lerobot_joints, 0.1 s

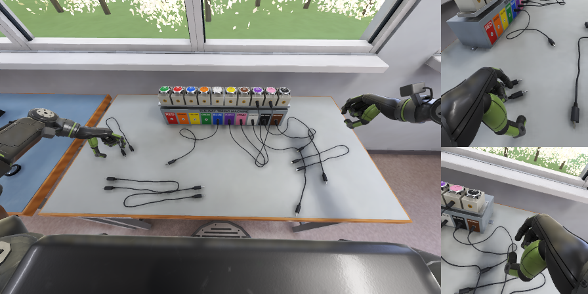R joints 111 93 -111 106 93 -43 29, 470 -412 191, 14 40 -90, 98 -16 8, 13, tips 17 27 106, 17 67 108, 6 43 74, -10 40 66, -21 39 60. L joints 55 67 -67 54 128 -82 -65, 420 459 30, -34 -26 -90, -65 76 2, 39, tips 15 -10 116, 15 -84 117, 6 -43 74, -10 -40 66, -22 -40 59. Torso joints 449. Base. Head 1 56. Camera 93 2 556, 56 1 -83, 2 -100 0
{"right_j1.pos": 111.0, "right_j2.pos": 92.5, "right_j3.pos": -110.9, "right_j4.pos": 106.0, "right_j5.pos": 93.5, "right_j6.pos": -42.6, "right_j7.pos": 28.8, "right_grip.pos": 14, "right_thumb_x.pos": 16.8, "right_thumb_y.pos": 26.9, "right_thumb_z.pos": 106.1, "right_index_x.pos": 17.3, "right_index_y.pos": 66.9, "right_index_z.pos": 107.7, "right_middle_x.pos": 6.1, "right_middle_y.pos": 43.5, "right_middle_z.pos": 74.2, "right_ring_x.pos": -10.0, "right_ring_y.pos": 40.0, "right_ring_z.pos": 65.9, "right_little_x.pos": -21.0, "right_little_y.pos": 39.0, "right_little_z.pos": 59.6, "left_j1.pos": 54.9, "left_j2.pos": 67.1, "left_j3.pos": -66.8, "left_j4.pos": 53.9, "left_j5.pos": 127.9, "left_j6.pos": -81.9, "left_j7.pos": -65.1, "left_grip.pos": 41, "left_thumb_x.pos": 15.1, "left_thumb_y.pos": -9.6, "left_thumb_z.pos": 115.6, "left_index_x.pos": 15.3, "left_index_y.pos": -84.3, "left_index_z.pos": 116.7, "left_middle_x.pos": 5.7, "left_middle_y.pos": -43.1, "left_middle_z.pos": 74.1, "left_ring_x.pos": -9.8, "left_ring_y.pos": -40.0, "left_ring_z.pos": 65.8, "left_little_x.pos": -21.7, "left_little_y.pos": -39.6, "left_little_z.pos": 59.2, "t1.pos": 448.7, "forward.pos": 0.0, "left.pos": 0.0, "turn_left.pos": 0.0, "pan.pos": 1.2, "tilt.pos": 55.6}

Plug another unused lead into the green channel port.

{"right_j1.pos": 110.9, "right_j2.pos": 92.5, "right_j3.pos": -110.9, "right_j4.pos": 106.0, "right_j5.pos": 93.5, "right_j6.pos": -42.6, "right_j7.pos": 28.8, "right_grip.pos": 14, "right_thumb_x.pos": 16.9, "right_thumb_y.pos": 26.9, "right_thumb_z.pos": 106.1, "right_index_x.pos": 17.3, "right_index_y.pos": 67.2, "right_index_z.pos": 107.7, "right_middle_x.pos": 6.6, "right_middle_y.pos": 43.6, "right_middle_z.pos": 74.0, "right_ring_x.pos": -10.1, "right_ring_y.pos": 40.1, "right_ring_z.pos": 65.6, "right_little_x.pos": -21.2, "right_little_y.pos": 39.1, "right_little_z.pos": 59.3, "left_j1.pos": 54.3, "left_j2.pos": 66.8, "left_j3.pos": -66.7, "left_j4.pos": 53.6, "left_j5.pos": 128.0, "left_j6.pos": -81.5, "left_j7.pos": -65.5, "left_grip.pos": 40, "left_thumb_x.pos": 15.0, "left_thumb_y.pos": -9.5, "left_thumb_z.pos": 115.6, "left_index_x.pos": 15.3, "left_index_y.pos": -84.4, "left_index_z.pos": 116.7, "left_middle_x.pos": 6.2, "left_middle_y.pos": -43.2, "left_middle_z.pos": 73.7, "left_ring_x.pos": -9.8, "left_ring_y.pos": -40.0, "left_ring_z.pos": 65.6, "left_little_x.pos": -21.5, "left_little_y.pos": -39.6, "left_little_z.pos": 59.2, "t1.pos": 448.7, "forward.pos": 0.1, "left.pos": 0.0, "turn_left.pos": 0.0, "pan.pos": 1.2, "tilt.pos": 55.5}
